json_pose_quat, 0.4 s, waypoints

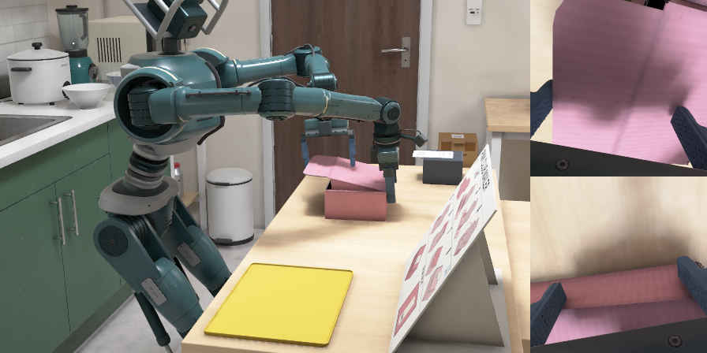R 609 -23 63, 10 14 -98, 3 -99 -14, 110. L 443 26 109, 10 -17 -98, 99 1 10, 110. Base. Camera 700 -1853 609, -22 94 -27, 98 22 -2
{"right": {"position": [0.609, -0.023, 0.063], "rotation": [0.072, -0.996, -0.014, -0.049], "gripper": 0.110}, "left": {"position": [0.443, 0.026, 0.109], "rotation": [0.097, 0.701, 0.706, -0.023], "gripper": 0.110}, "base": [0.000, 0.000, 0.000]}

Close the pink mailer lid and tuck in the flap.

{"right": {"position": [0.602, -0.019, 0.063], "rotation": [0.074, -0.996, -0.025, -0.041]}, "left": {"position": [0.485, 0.030, 0.115], "rotation": [0.187, 0.694, 0.691, 0.075], "gripper": 0.092}}
